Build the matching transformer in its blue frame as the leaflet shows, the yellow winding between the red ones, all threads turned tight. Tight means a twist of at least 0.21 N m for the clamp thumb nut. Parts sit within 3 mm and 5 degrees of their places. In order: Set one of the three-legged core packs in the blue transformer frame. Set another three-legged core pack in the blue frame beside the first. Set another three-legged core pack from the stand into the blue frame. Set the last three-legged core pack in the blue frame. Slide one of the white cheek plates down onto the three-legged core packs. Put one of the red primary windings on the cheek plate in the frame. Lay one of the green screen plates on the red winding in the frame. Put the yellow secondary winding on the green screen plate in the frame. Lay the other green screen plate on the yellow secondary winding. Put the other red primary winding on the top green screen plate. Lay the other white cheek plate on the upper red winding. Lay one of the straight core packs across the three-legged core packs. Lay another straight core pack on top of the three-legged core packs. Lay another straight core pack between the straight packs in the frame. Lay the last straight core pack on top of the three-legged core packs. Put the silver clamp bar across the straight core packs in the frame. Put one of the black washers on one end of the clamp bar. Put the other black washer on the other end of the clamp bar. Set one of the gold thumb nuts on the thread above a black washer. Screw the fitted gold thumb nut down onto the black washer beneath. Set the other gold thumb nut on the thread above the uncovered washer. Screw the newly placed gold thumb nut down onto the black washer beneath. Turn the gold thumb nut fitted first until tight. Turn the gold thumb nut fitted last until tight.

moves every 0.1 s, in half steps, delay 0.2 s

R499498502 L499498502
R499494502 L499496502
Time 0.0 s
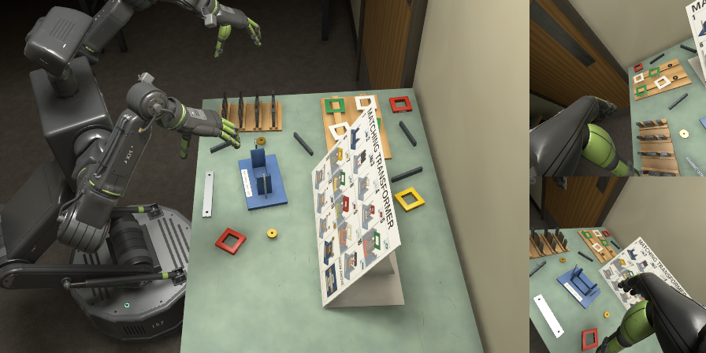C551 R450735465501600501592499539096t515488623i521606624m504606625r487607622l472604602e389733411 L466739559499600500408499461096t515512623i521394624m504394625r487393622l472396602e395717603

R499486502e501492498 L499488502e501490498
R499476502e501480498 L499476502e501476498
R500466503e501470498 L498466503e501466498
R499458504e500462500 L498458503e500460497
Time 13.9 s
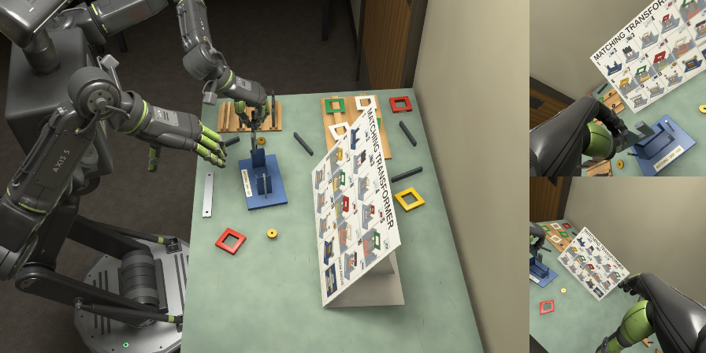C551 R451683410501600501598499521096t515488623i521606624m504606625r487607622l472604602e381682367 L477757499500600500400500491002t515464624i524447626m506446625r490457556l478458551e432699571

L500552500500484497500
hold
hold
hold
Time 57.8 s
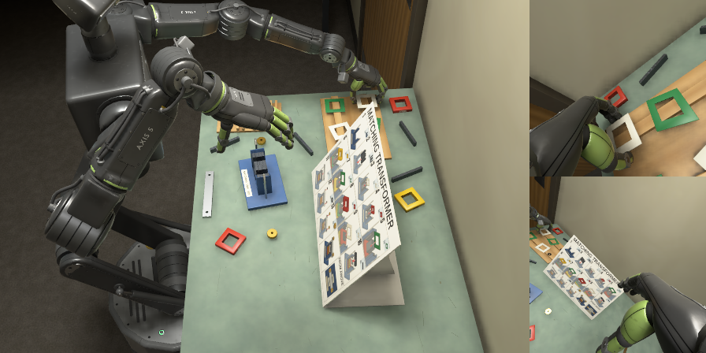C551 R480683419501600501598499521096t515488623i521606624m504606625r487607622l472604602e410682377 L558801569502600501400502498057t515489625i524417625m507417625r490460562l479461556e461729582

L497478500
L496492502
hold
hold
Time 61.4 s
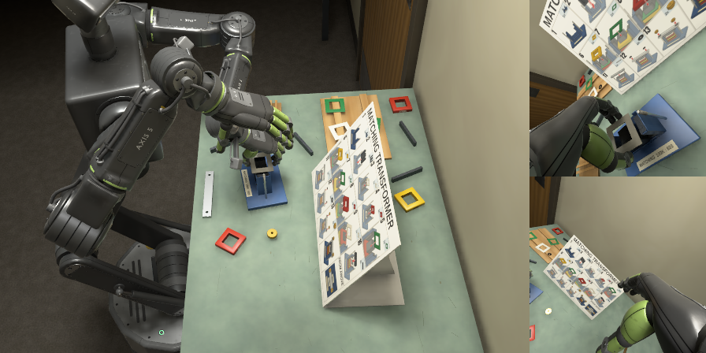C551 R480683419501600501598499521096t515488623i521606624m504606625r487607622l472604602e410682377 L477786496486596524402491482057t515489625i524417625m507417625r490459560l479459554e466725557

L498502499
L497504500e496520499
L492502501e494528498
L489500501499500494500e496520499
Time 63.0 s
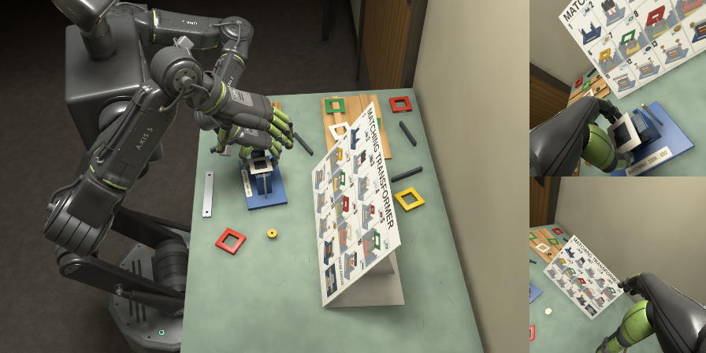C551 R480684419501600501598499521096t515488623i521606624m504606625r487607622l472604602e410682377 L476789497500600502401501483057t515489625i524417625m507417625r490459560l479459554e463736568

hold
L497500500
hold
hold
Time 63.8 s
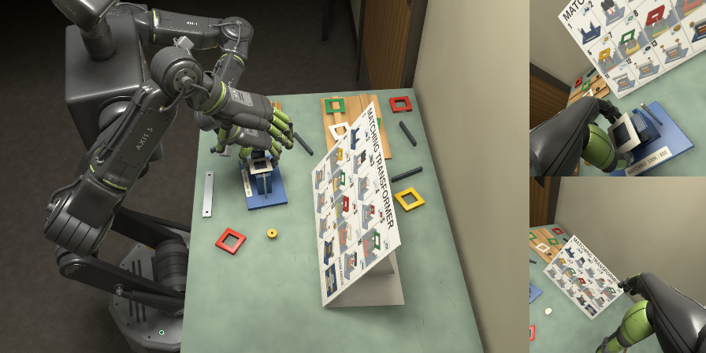C551 R480684419501600501598499521096t515488623i521606624m504606625r487607622l472604602e410682377 L476788497500600502401500484057t515489625i524417625m507417625r490459560l479459554e463735568

hold
hold
Lt499495500i499503500r500499499
L500496500502500501500
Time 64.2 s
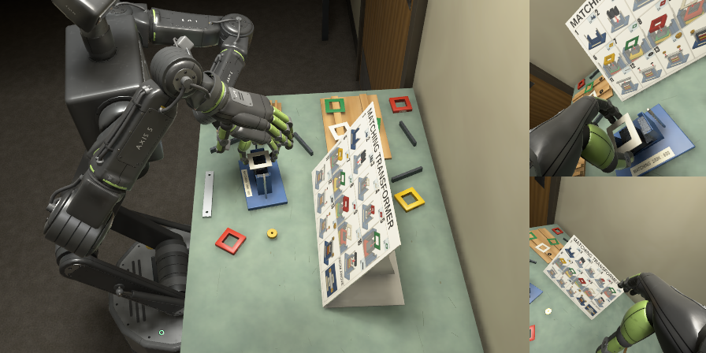C551 R480684419501600501598499521096t515488623i521606624m504606625r487607622l472604602e410682377 L476784497500600502401501484057t515489625i524417625m507417625r490459560l479459554e464734568

L501482498509500505500e507480480
L501468498519500512500
L504474495523500515500
L505492494525500517500
L504514495526500515500
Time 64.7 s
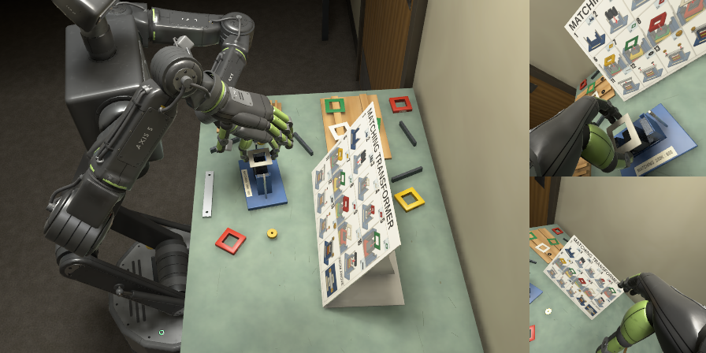C551 R480683419501600501598499521096t515488623i521606624m504606625r487607622l472604602e410682377 L477780497494599511401496483057t514489625i523417626m507417625r490458560l479459554e465729563

L502526497523502513500
L501520498514502508500
L499508502
L498500503
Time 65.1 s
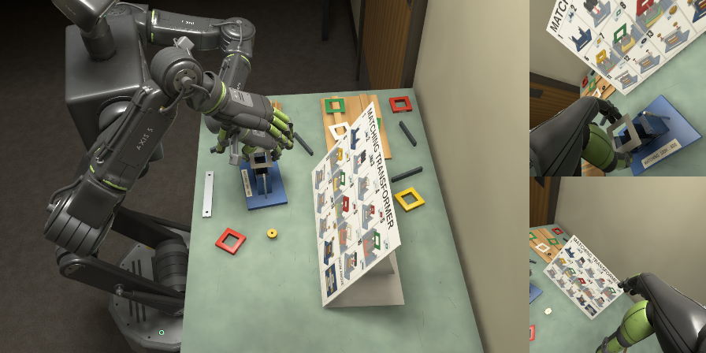C551 R480684419501600501598499521096t515488623i521606624m504606625r487607622l472604602e410682377 L477783496484595528402489483057t514489625i523417626m507417625r490458560l479459554e465729555

hold
L497498500
L497508500498498499500
L497516500497498498500
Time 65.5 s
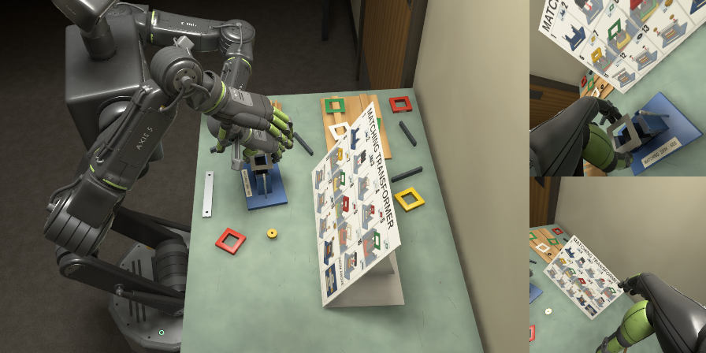C551 R480683419501600501598499521096t515488623i521606624m504606625r487607622l472604602e410682377 L477784497484594529402489483057t514489625i523417626m507417625r490458560l479459554e465729555

L499514502497498498500
L499508502t501495499m500503499
L498504499
L498502499
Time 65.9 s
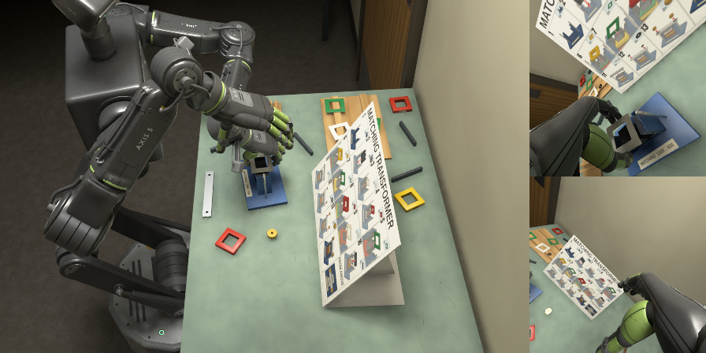C551 R480684419501600501598499521096t515488623i521606624m504606625r487607622l472604602e410682377 L477787496485595527402489482057t514489625i523417626m507417625r490458560l479459554e465731555

L498502499
L497504500
L492502501501500498500
L489500501499500494500
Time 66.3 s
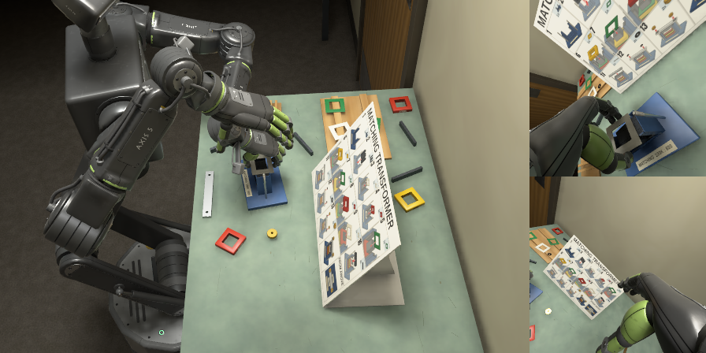C551 R480684419501600501598499521096t515488623i521606624m504606625r487607622l472604602e410682377 L478788496485595527402489482057t515489624i523417626m507417625r490458560l479459554e465732555

L489498501498502486500
L492498504495502481500e495520504
L495498506489500484500e492532517
L497502510483500492500e490534533
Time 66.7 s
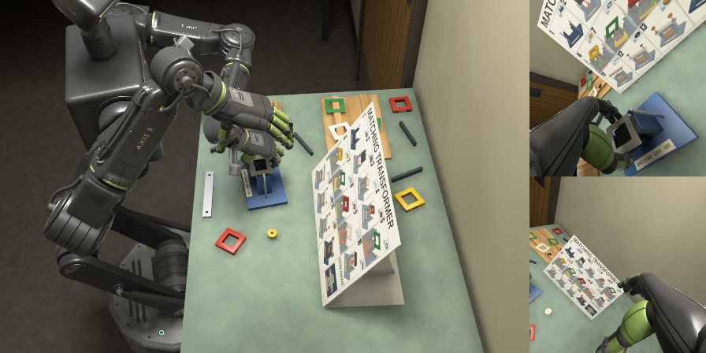C551 R480684419501600501598499521096t515488623i521606624m504606625r487607622l472604602e410682377 L476788496491596527402496483057t515489624i523417626m507417625r490458560l479459554e464733555

L499504512475500496500e487536546
L498506509469500494500e485534552
L497504508478500496500
hold
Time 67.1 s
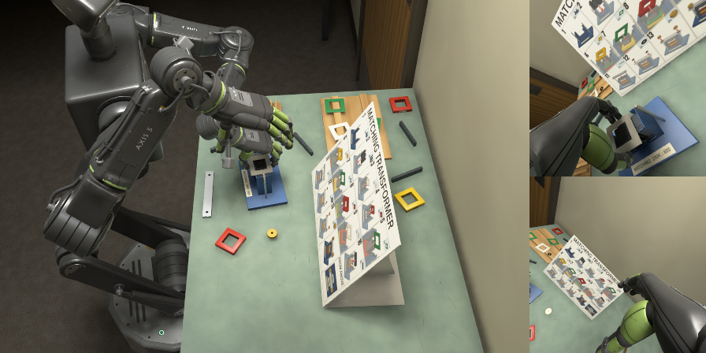C551 R480684419501600501598499521096t515488623i521606624m504606625r487607622l472604602e410682377 L476789497497599512402500483057t515489624i523417626m507417625r490458560l479459554e462741565

hold
L498502499
L499510502502498501500
L499522502e491522495
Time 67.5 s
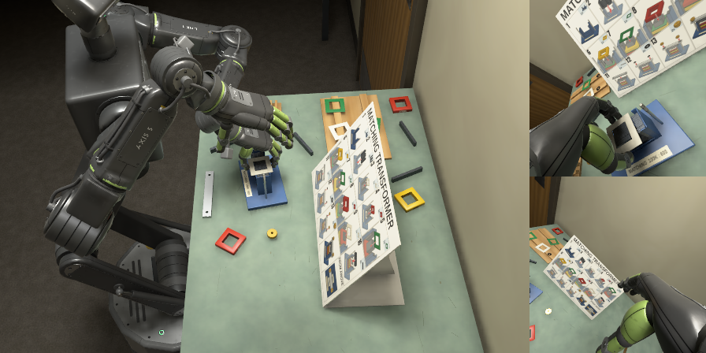C551 R480684419501600501598499521096t515488623i521606624m504606625r487607622l472604602e410682377 L476790497499600505402500483057t515489624i523417626m507417625r490458560l479459554e461742566

L499530502e488528496
L499528502
L497518500t500496500i500502500m500502500
L497508500t500499500i500501500m500501500
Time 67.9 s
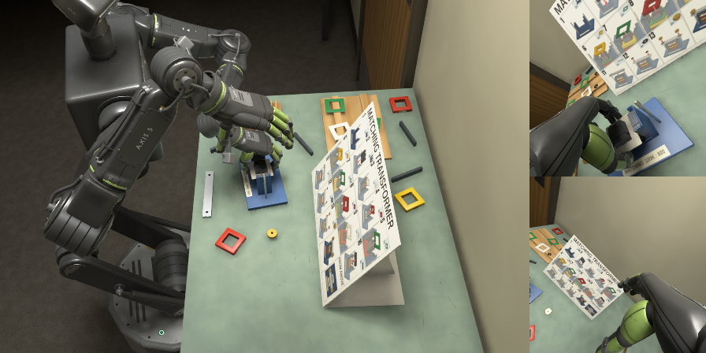C551 R480684419501600501598499521096t515488623i521606624m504606625r487607622l472604602e410682377 L476795497498600506402499482057t515489624i523417626m507417625r490458560l479459554e459746566

Lt500501500i500499500m500499500
Lt500503500i500497500m500497500
Lt500504500i500496500m500496500
hold
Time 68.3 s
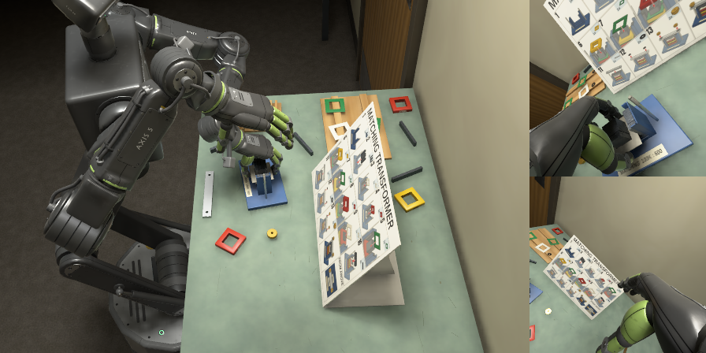C551 R480684419501600501598499521096t515488623i521606624m504606625r487607622l472604602e410682377 L476797497498600506402499482059t515490624i523416626m507416625r490458560l479459554e459747566

Lr500500502l500500502
Lr500500503
L498496503l500500503
L498488503r500500502
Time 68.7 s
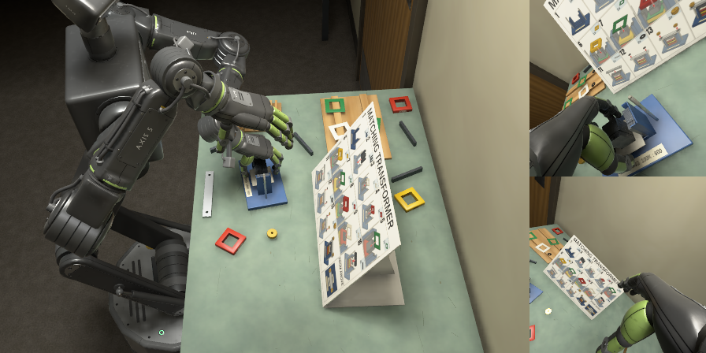C551 R480683419501600501598499521096t515488623i521606624m504606625r487607622l472604602e410682377 L476797497498600506402499482065t515493624i523413626m507413625r490458561l479459556e459747566

L499476502r500500502
L499460502l500501501
L499444502r500500502
L499438502r500501501l500501501
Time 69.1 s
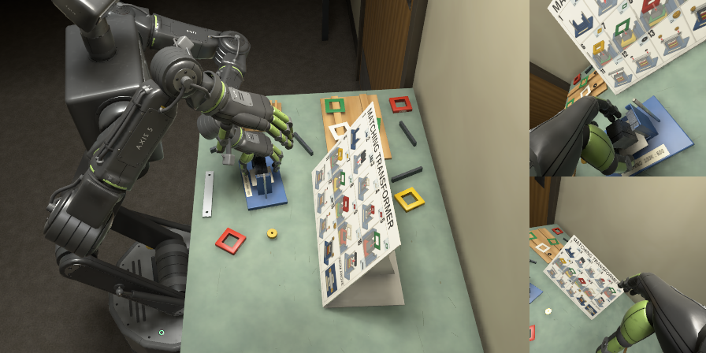C551 R480683419501600501598499521096t515488623i521606624m504606625r487607622l472604602e410682377 L476792497498600506402499482066t515494624i523413626m507413625r490458564l479460558e460745566

L500438500t500506500i500494500m499494500e515464491
L510442490498508499500t500507500i500493500m499493500r500501501l500500501e520442493
L520448480498518499500l501500501e520440497
L523454477498526499500m500498500e514450501
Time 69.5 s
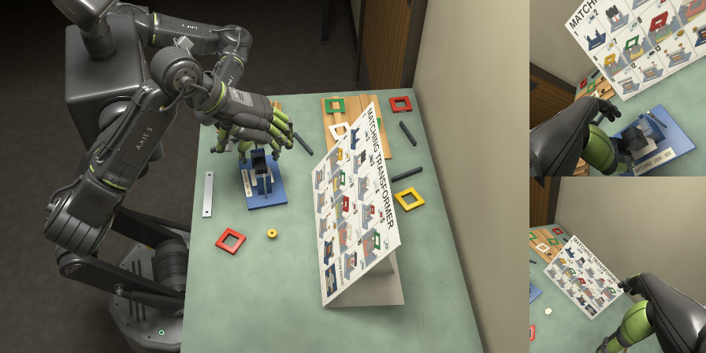C551 R480683419501600501598499521096t515488623i521606624m504606625r487607622l472604602e410682377 L477780496499600505401499484074t515498624i524408626m506408625r490459565l478461559e463737565

L523456477497528500500e512446504
L524454478497526500500e511440506
L523454480497522500500e507452500
L513470487497514500500
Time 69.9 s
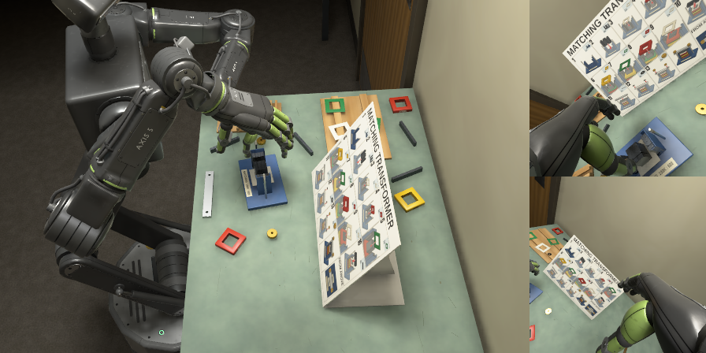C551 R480683419501600501598499521096t515488623i521606624m504606625r487607622l472604602e410682377 L483770490499600504400499503079t515501624i524406626m506406625r490460566l479461559e466725566

hold
L499498502
hold
hold
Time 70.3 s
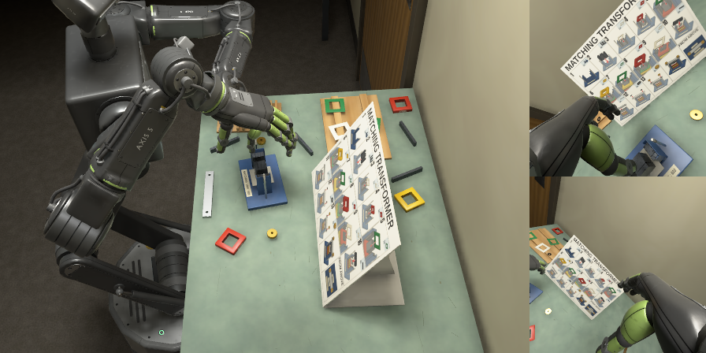C551 R480684419501600501598499521096t515488623i521606624m504606625r487607622l472604602e410682377 L485767489499600503400499509079t515501624i524406626m506406625r490460566l479461559e466722567

hold
hold
L496500502
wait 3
B496499496
B485497485
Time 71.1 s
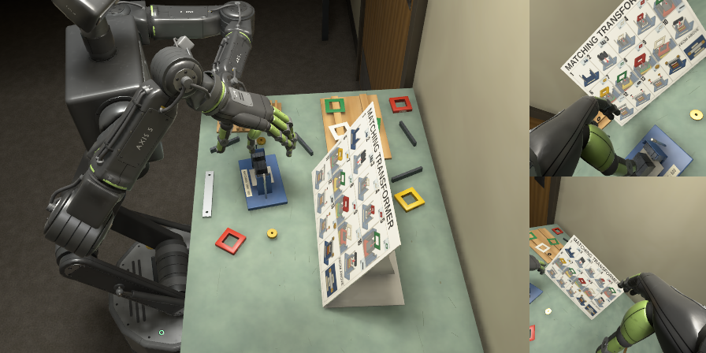C551 R480684419501600501598499521096t515488623i521606624m504606625r487607622l472604602e410682377 L485767489499600503400499509079t515501624i524406626m506406625r490460566l479461559e466722567

B470494469
B456491456
B449490449
B449490449
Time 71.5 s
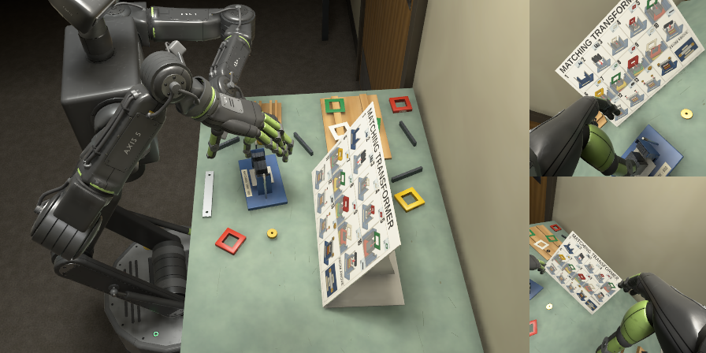C551 R469684411500600500599500515096t515488623i521606624m504606625r487607622l472604602e389683371 L478768480499600503401498515079t515501624i524406626m506406625r490460566l479461559e461722555

B456491455
B468493467
L517504511 B484497483
hold
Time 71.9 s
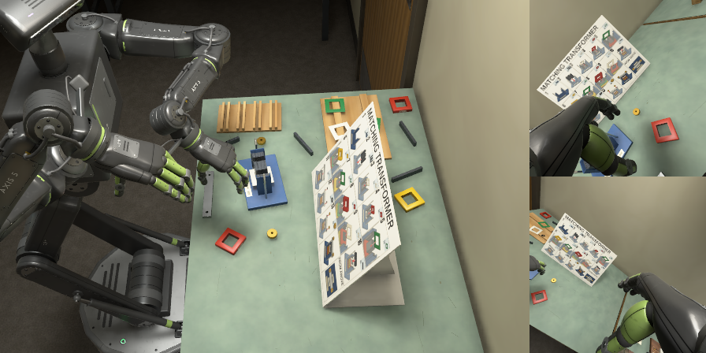C551 R431683392502600501600498501096t515488623i521606624m504606625r487607622l472604602e354682366 L450766459501600504404500529079t515501624i524406626m506406625r490460566l479461559e449722539

hold
hold
hold
hold
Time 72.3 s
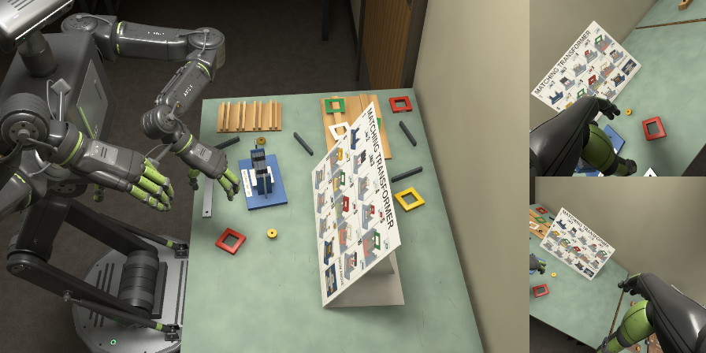C551 R432684392500600500600500499096t515488623i521606624m504606625r487607622l472604602e353682366 L451767458500600503405499530079t515501624i524406626m506406625r490460566l479461559e449722538

hold
hold
hold
hold
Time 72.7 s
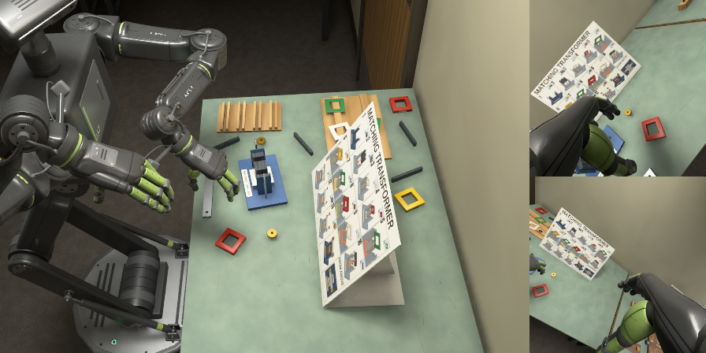C551 R429683391501600501600499499096t515488623i521606624m504606625r487607622l472604602e352682365 L449767457500600503405499531079t515501624i524406626m506406625r490460566l479461559e448722538

L509534489500508500500
L514568475497518500500
L518584471497526500500e489560501
L519584472497528500500e486564505
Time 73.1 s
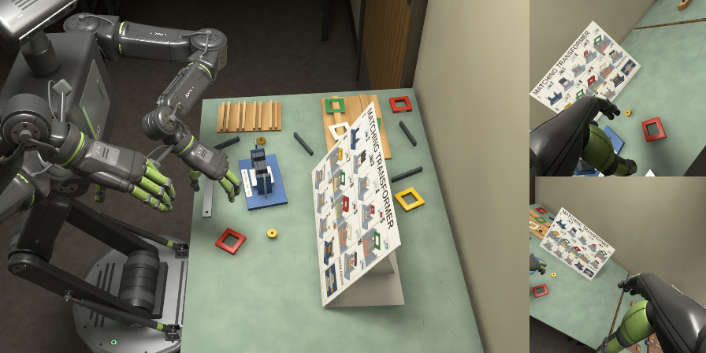C551 R430684391501600501600499499096t515488623i521606624m504606625r487607622l472604602e352682366 L451772456500600503406499534079t515501624i524406626m506406625r490460566l479461559e448726538

L521586473497526500500e483564499
L520578475497522500500e478568499
L511550483497514500500e482550497
hold
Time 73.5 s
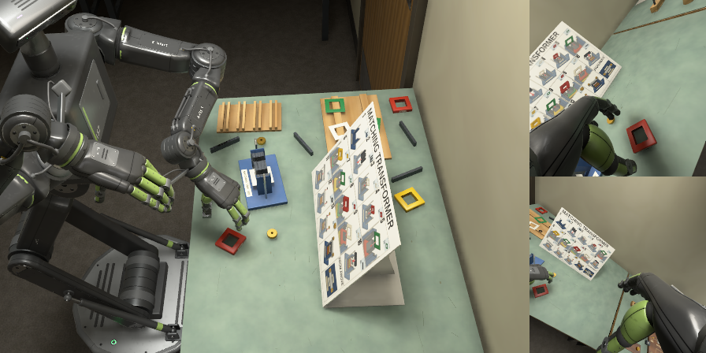C551 R430684391501600501600499499096t515488623i521606624m504606625r487607622l472604602e352682366 L455790449499600502414498552079t515501624i524406626m506406625r490460566l479461559e444740538

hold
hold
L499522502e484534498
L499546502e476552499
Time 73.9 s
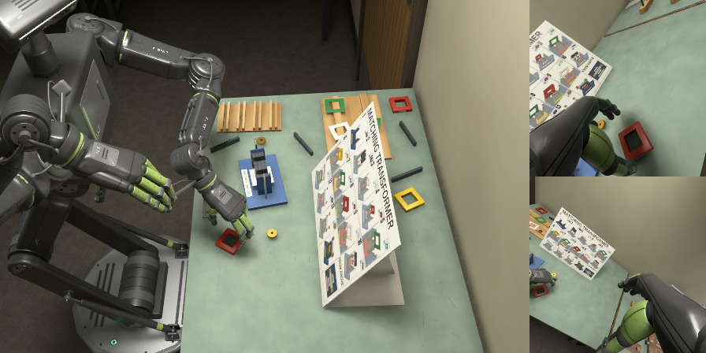C551 R430683391501600501600499499096t515488623i521606624m504606625r487607622l472604602e352682366 L456795448499600501417499555079t515501624i524406626m506406625r490460566l479461559e443742538

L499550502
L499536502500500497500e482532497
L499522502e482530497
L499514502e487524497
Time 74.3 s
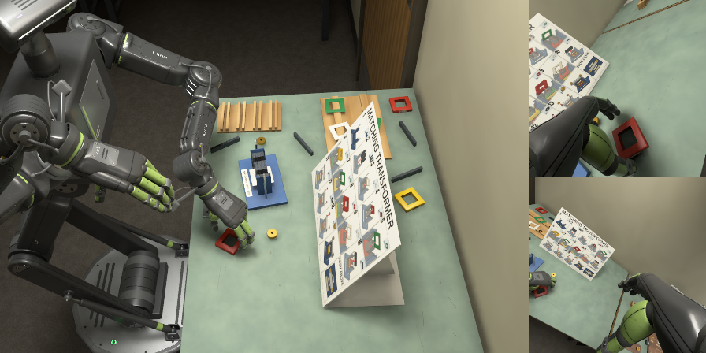C551 R430684391501600501600499499096t515488623i521606624m504606625r487607622l472604602e352682366 L456803448499600501417499555079t515501624i524406626m506406625r490460566l479461559e439751538

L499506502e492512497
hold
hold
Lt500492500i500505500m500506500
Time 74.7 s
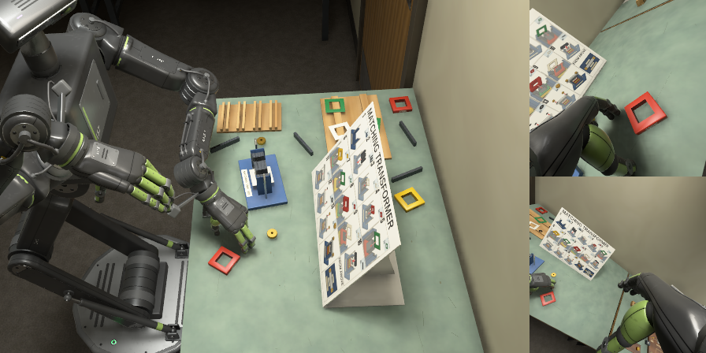C551 R430683391501600501600499499096t515488623i521606624m504606625r487607622l472604602e352682366 L456806447500600501417499555079t515501624i524406626m506406625r490460566l479461559e437754538

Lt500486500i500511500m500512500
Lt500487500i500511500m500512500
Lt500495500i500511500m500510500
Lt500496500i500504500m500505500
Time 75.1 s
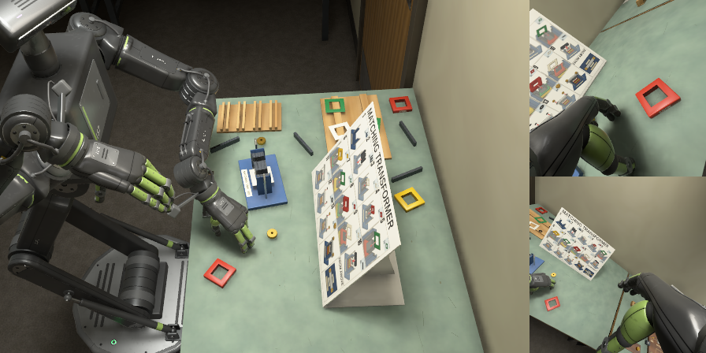C551 R430684391501600501600499499096t515488623i521606624m504606625r487607622l472604602e352682365 L456806447500600501417499555062t515491624i524414626m506414625r490460566l479461559e437754538

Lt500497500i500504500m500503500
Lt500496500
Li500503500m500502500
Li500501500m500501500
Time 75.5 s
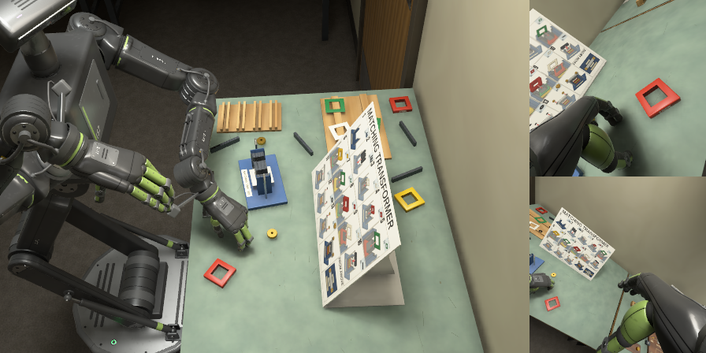C551 R430684391501600501600499499096t515488623i521606624m504606625r487607622l472604602e352682365 L456806447500600501417499555049t515485624i523421626m506422625r490460566l479461559e437754538

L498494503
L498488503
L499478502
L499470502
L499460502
